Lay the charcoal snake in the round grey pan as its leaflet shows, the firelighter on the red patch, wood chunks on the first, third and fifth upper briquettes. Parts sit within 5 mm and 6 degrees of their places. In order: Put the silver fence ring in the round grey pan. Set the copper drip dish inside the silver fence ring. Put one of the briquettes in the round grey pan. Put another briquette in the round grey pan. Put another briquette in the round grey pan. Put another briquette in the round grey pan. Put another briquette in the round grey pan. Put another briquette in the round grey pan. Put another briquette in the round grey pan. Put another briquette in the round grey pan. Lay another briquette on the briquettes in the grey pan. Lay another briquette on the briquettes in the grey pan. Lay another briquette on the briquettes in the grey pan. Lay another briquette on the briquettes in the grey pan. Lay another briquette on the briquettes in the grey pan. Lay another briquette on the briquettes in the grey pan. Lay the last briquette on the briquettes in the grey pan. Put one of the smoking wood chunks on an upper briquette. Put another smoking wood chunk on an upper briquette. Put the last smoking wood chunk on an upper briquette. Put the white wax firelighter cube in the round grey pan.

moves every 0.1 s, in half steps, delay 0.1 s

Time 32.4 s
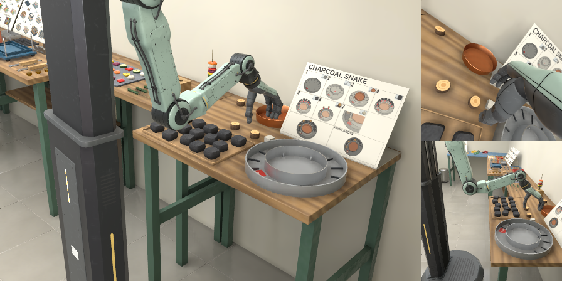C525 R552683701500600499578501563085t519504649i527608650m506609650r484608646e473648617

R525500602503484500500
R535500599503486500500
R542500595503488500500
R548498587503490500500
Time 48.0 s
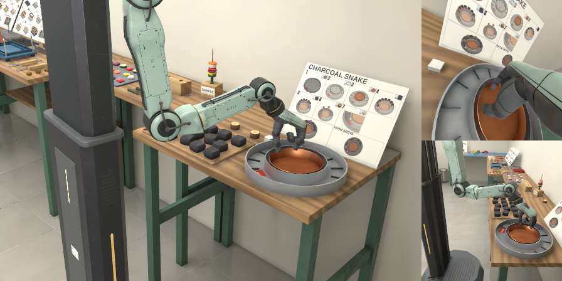C525 R572691650500600501595500531029t520523648i520590650m508552588r487548579e467651603

R448476551504512501500
R434486561506516502500
R427492563508520503500
R421496561510522503500
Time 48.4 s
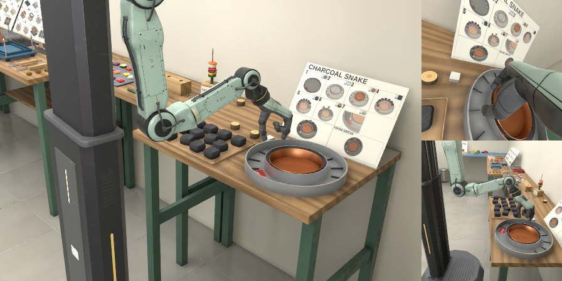C525 R557686663499600505598500519033t520520648i520592650m508553589r487548580e461651602

R417500556513524502500
R412502550513526502500
R410502546513526502500
R409500540513526502500
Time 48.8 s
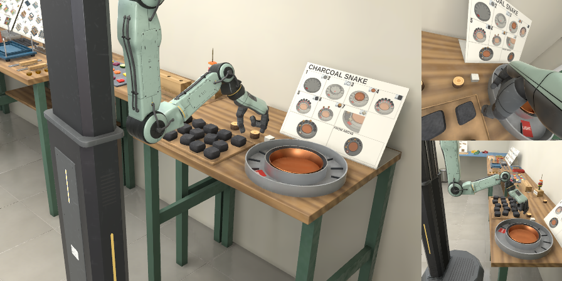C525 R541686674501599514600499501033t520520648i520592650m508553589r487548580e456652599

R407502534512526501500
R408502528513526499500
R409502520512526501500
R407502516512524501500
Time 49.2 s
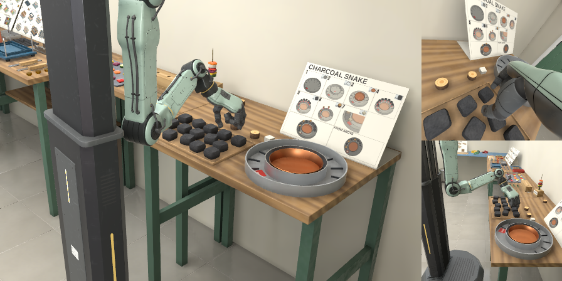C525 R520686681506597523598499481033t520520648i520592650m508553589r487548580e453651594

R406504514510522500500
R407504509507518500500
R406504504507516500500
R414506499506516502500
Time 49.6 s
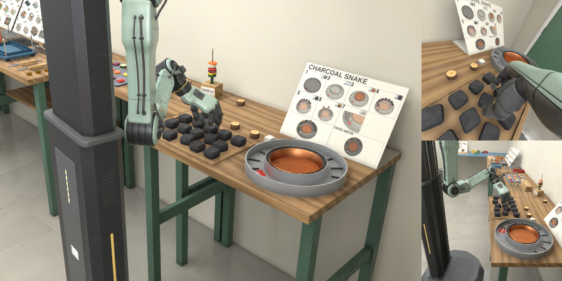C525 R500686684513595529593498464033t520520648i520592650m508553589r487548580e454651591

R428510497503512502500
R450514498502506501500
R470516498
R486514499499502504500
